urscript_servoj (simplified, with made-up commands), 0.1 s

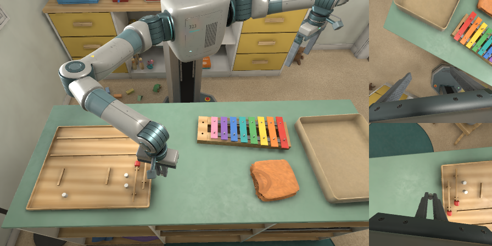R joints 105 55 -107 89 -81 86 69, 641 -417 889, 0 0 -100, -59 -81 0, 15. L joints 110 65 -81 127 -67 106 -100, 431 333 1026, 0 0 -100, 24 -97 0, 128. Torso joints 589. Base. Camera 960 -454 1658, -53 22 -82, 40 92 -1
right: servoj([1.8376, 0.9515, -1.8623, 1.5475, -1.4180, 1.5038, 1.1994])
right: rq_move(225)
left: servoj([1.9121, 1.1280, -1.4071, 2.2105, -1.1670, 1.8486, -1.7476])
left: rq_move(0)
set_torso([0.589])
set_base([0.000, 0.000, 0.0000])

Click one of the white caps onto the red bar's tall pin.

right: servoj([1.8340, 0.8526, -1.8592, 1.5895, -1.4016, 1.4829, 1.3616])
right: rq_move(239)
